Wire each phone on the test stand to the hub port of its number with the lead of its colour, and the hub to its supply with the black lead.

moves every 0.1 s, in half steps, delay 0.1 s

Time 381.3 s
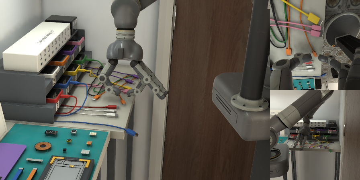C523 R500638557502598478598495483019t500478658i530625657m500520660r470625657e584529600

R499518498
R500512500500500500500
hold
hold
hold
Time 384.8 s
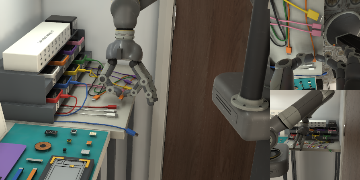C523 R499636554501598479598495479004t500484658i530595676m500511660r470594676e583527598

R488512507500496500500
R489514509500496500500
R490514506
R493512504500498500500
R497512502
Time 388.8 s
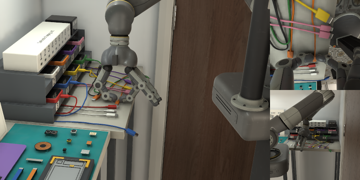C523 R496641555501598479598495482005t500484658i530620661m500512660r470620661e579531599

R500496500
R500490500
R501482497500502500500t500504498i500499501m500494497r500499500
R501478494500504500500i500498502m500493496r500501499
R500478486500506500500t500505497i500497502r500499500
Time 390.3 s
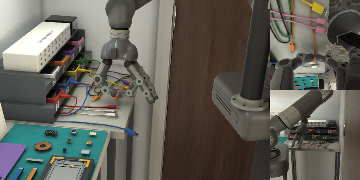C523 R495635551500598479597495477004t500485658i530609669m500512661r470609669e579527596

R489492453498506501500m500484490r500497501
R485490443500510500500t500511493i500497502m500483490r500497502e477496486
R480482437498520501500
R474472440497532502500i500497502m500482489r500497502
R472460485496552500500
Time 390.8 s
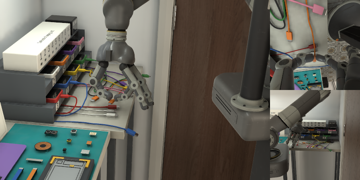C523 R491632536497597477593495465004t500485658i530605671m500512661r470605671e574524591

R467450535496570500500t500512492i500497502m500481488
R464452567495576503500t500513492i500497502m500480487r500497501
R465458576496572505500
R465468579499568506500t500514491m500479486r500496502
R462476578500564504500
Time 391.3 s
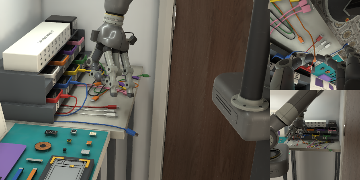C523 R481620549481596481553494415004t500485659i530601674m500512661r470601673e583515587

R460480575503558505500t500515490i500499500m500477485r500497502
R461484569505552504500
R465488557507546503500i500498501r500497501e483488477
R465494546508538502500i500496502r500497501
R469500534509530499500
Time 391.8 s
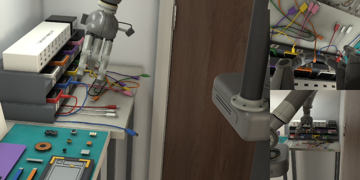C523 R470615567472596497505498400004t500485659i530599674m500512661r470596676e579511581

R473500521509524499500
R484500512506514499500
hold
Ri500498500
hold
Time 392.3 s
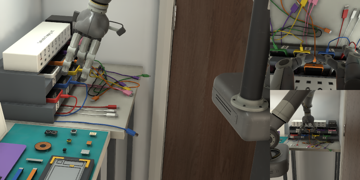C523 R465616572473596505490502401004t500485659i530596676m500512661r470595676e574510577

hold
Ri500509496r500508496
Ri500514493r500514492
Ri500514492r500514492
Ri500513492r500513492
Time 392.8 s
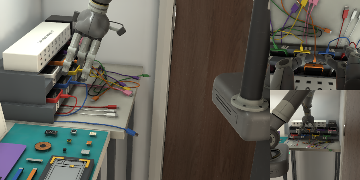C523 R465616572473596505490503401004t500485659i530604672m500512661r470604671e575510577

Ri500513491r500513491
Ri500513491r500512491
Ri500511492r500510492
Ri500508493r500507495
hold
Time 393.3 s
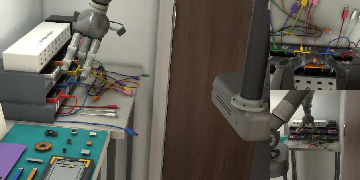C523 R465616572473596505490503401004t500485659i530623659m500512661r470621659e575510577

hold
R488500503500496500500
R478500507500492500500
R478502507500492500500
R485500502
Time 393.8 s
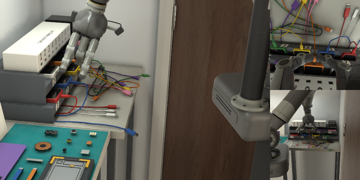C523 R462616573473596504494503400004t500485659i530625656m500512661r470624657e572513579

R490498499
R493500500499502503500
R497500502501502513500
R499498503503502524500
R501498502503502536500
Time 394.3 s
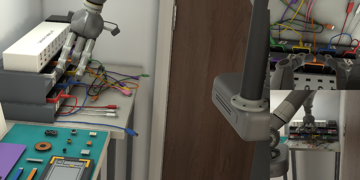C523 R460616573467594505494503400004t500485659i530625656m500512661r470624657e575511579

R500498500504502540500
R499496498502502534500
R499496498502502525500
R497498499501502521500
R497500499503502519500
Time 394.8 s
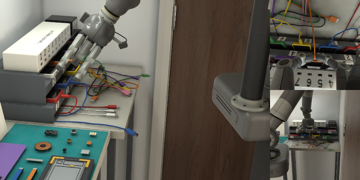C523 R460616573441581508490502400004t500485659i530625656m500512661r470624657e581502570

R502508492500500512500e476468423
R504514488499498506500e472480433
R503512493500498504500e470486434
R498494501503502508500e476484432
R496482509503504512500e482484433
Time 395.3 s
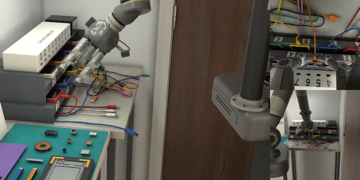C523 R460618571434575507491501400004t500485659i530625656m500512661r470624657e575496552

R497484507503502512500e486490447
R498494501503500508500e490496469
R497498502501502506500e490498476
R497496502501502506500e491500482
Re495500492
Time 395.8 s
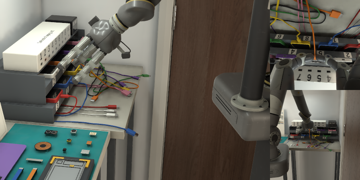C523 R460615572428569509489502401004t500485659i530625656m500512661r470624657e573495542

hold
hold
hold
hold
R498500501t500507496i500499501m500485491
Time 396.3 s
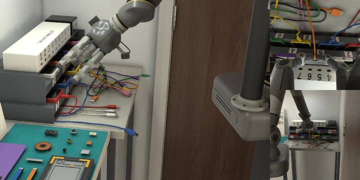C523 R460615572427568510489502401004t500485659i530625656m500512661r470624657e572495542

R494500501i500498502m500490494r500499501
R491500501t500512493i500495504m500482489r500495504
R489500502t500517489i500493506m500476484r500491507
R487498501i500492506r500492507
R482498502i500492506r500492506
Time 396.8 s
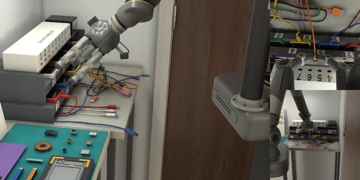C523 R459615572428568510489502401004t500485659i530620661m500512661r470618663e571495543

Rt500516490i500492506r500492506
R485496502i500492505r500492505
Ri500492505r500492505
Ri500492505r500493505
Ri500493504r500492504
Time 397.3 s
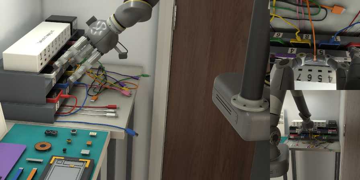C523 R458615573428569510488502401004t500485659i530608669m500512661r470607671e571496543

Ri500493504r500495502
Ri500493504r500500499
Ri500494503r500497501
Ri500494503r500494503
hold
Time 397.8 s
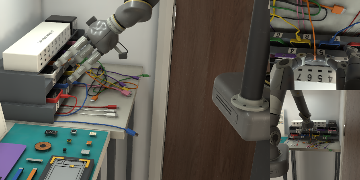C523 R458615573428568510488502401004t500485659i530598674m500512661r470601673e571496543

hold
R497498499
R502500499
R509500499
R518500498
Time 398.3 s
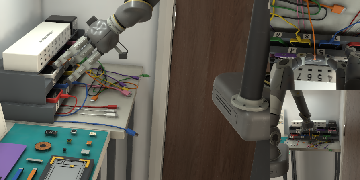C523 R458615572427568509489502401004t500485659i530595676m500512661r470596676e572495543

R525498498
R528498496
R528498496
R524498497
R513500499
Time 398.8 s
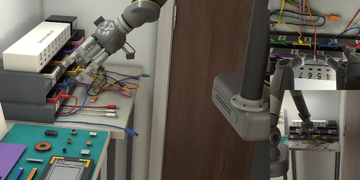C523 R465615572427568510489502401004t500485659i530595676m500512661r470596676e576493541

hold
hold
hold
hold
R503500501
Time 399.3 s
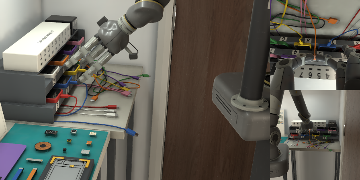C523 R466615572427568510489502401004t500485659i530595676m500512661r470596676e576493541

R508500502504504491500
R514500500506508480500
R515498498506508480500t500517488m500477485r500499500
R513500501504506483500
R511502503504504483500
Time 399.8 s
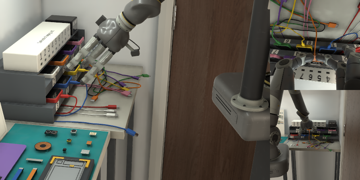C523 R469615572437576516485507401004t500485659i530595676m500512661r470595676e579492541

R511500503504502483500
R511500498502502485500
R511502495499498484500
R514504491496490482500
R515504490493488478500
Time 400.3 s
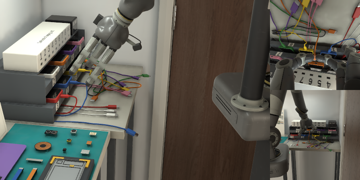C523 R473616572449584517486512402004t500485659i530595676m500512661r470594676e583493551

R516504488492486479500
R518510477491474478500
R524516466489460474500
R528520459490448476500
R530524453492438484500
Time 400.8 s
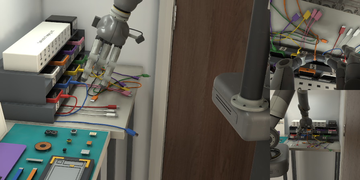C523 R479618565467594500514505401004t500485659i530595676m500512661r470594676e584500567

R530530450493432488500
R530532453493432488500
R528532461495432489500e487554565
R527534471499432491500e483552556
R527536483501438494500e481544541
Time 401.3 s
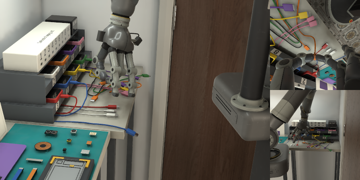C523 R488626553485597480571496430004t500485659i530595676m500512661r470594676e582512584

R525534491502442496500
R522532498502448496500
R520530502503456498500
R516530507502466499500
R512530511502478499500
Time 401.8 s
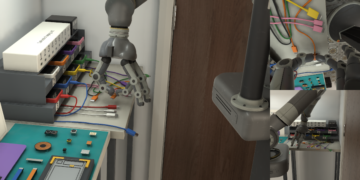C523 R494635552499598478596495472004t500485659i530595676m500512661r470594676e578520590

R509526514500488500500
R505520511
R503512508500498500500
R500506504
hold
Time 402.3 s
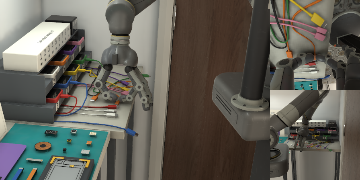C523 R496640554501598478598495481004t500485659i530595676m500512661r470594676e577523592

hold
R500504500t500509495m500487493
R502502499t500501500m500499500
Rt500498500m500501500
R500502500t500497500m500503500
R501502502t500496500m500504500
R500502504
Rt500499500i500507497r500507497
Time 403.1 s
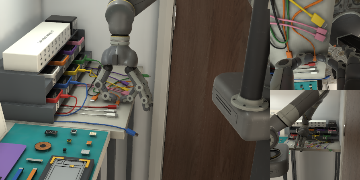C523 R496641554501598479598495481010t500482659i530595676m500515661r470594676e577523592

R500500504t500500499i500515492m500501499r500515492e503506505
Ri500515492r500515492e503506505
R501500502i500516490m500500499r500516490
Rt500501500i500513491m500499500r500514490
Ri500512491m500499500r500513491
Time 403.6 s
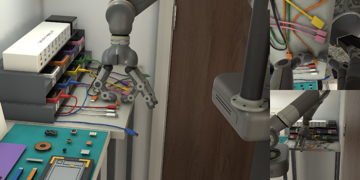C523 R496641555501598478598495481011t500482658i530613666m500516660r470612666e578524593

Ri500508493r500509493
Ri500505495
Ri500503497r500503498
R500496500
R497492499
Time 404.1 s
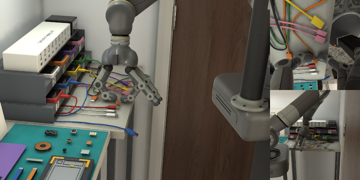C523 R496641555501598479598495481010t500482658i530624657m500515660r470625657e578524593

R497484495r500501499e503498501
R498480489e503496498
R499478484
R499478479
R500488486
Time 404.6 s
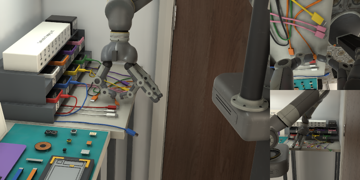C523 R495636552501598479598495481010t500482658i530624657m500515660r470623658e579522592

R501496494
hold
R500500500
hold
hold
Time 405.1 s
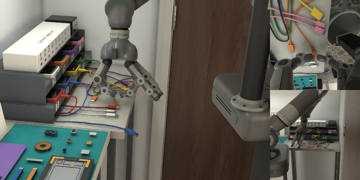C523 R495635551501598479598495481010t500482658i530624657m500515660r470623658e578521591

hold
R501504502501498502500
R501510502501496502500
R503514501501496502500
R503516501501496502500
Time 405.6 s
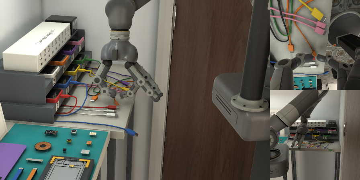C523 R495637551500598479598496483010t500482658i530624657m500515660r470623658e578522592

R501516502
R501514502
R501512502
R500510500
hold
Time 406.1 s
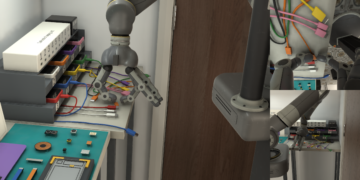C523 R496640552500598479599497484009t500483657i530624657m500515660r470623658e577523592

hold
hold
Rt500498502
hold
Rt500498503
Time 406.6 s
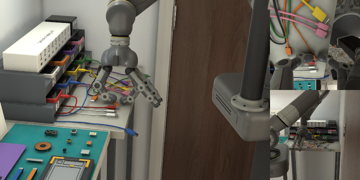C523 R495640552500598479599497484009t500484656i530624657m500515660r470623658e577524592

hold
Rt500497503
hold
Rt500497504
hold
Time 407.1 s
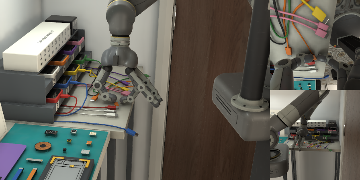C523 R495640552500598479599497484009t500483657i530624657m500515660r470623658e577523592

R498504501499500498500t500497504
R498506501t500496504
R497506502
R498506501
Rt500495504
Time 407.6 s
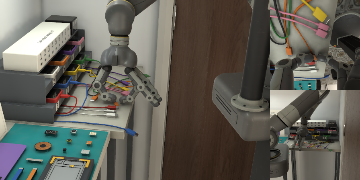C523 R495640552500598479599496484008t500484657i530624657m500515660r470623658e577524593

hold
Rt500494505
hold
hold
R499504498499500498500t500494505
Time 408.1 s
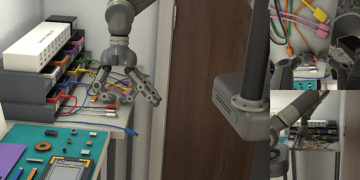C523 R495640552500598479599496484009t500484657i530624657m500515660r470623658e577524593

R497502499
R497504499t500493505
R497506499t500494504
R499508498
R499508498501500497500
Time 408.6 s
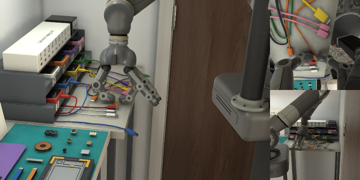C523 R494640552500598479599496484010t500482659i530624657m500515660r470623658e576524593

Rt500498501
Rt500500499
Rt500501499
Rt500502499
Rt500502499
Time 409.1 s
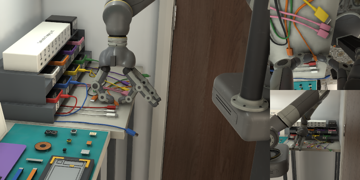C523 R494641552502598479599495484012t500480659i530624657m500515660r470623658e575525592

Rt500502499
hold
hold
hold
hold
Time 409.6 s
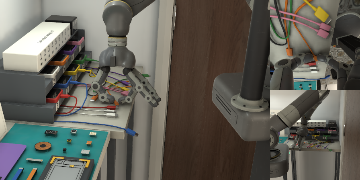C523 R494641552502598479599495484010t500482658i530624657m500515660r470623658e575525592

hold
R502498499t500503500m500498500
R501494497t500502498i500499502m500496498r500500499
Rt500505497i500496503m500492496r500497503
Rt500503498i500493506r500492506
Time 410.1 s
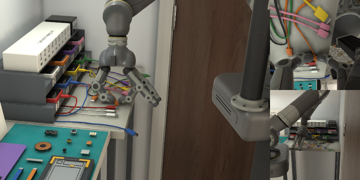C523 R494640552502598479599495484007t500484658i530624657m500514660r470622660e575524592

Rt500501500i500492506m500497499r500493506
Ri500492506m500498499r500495504
Ri500493505m500499499r500495503
Ri500495504r500499500
R500502500t500501500i500496503m500498499
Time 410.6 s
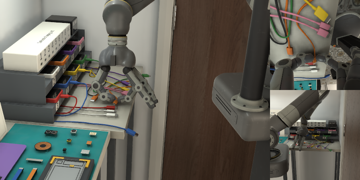C523 R494640551502598479599495484005t500484657i530613666m500513660r470612667e575524592

R500504500r500498501
R500504500
Rr500497502
R502502499i500501500r500500501
Ri500502499r500502499
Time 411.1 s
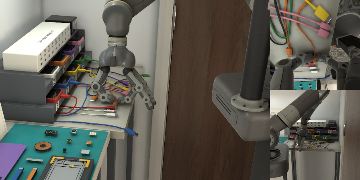C523 R494641551502598479599495484005t500484657i530610668m500513660r470610668e575525592

Ri500503498r500502498
R501500502i500503498m500499500r500506495
Ri500503497r500509493
Ri500503498
Ri500503498r500508494
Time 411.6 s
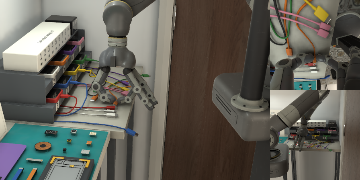C523 R494641552502598479599495484005t500485657i530614665m500513660r470614666e575525592

Rt500500501i500503498r500506495
Ri500503498r500506495
R500500496i500503498
R499498491i500503498
R497498488i500503497r500503497
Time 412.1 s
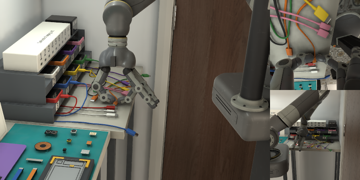C523 R494641551502598479599495484005t500484658i530620661m500513660r470619662e575524592

R497500488r500503497
R499500487m500500499
R499500487i500501499
R499500487
R499500491
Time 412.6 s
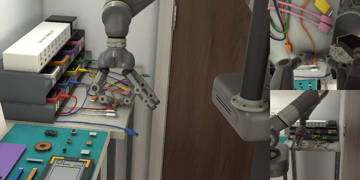C523 R494641548502598479599495484006t500484658i530622659m500513660r470619662e573524591

R500500496t500500499m500499500
Ri500499501
Ri500498502r500504497
Rt500501500i500497502r500503497
Ri500497503r500502498
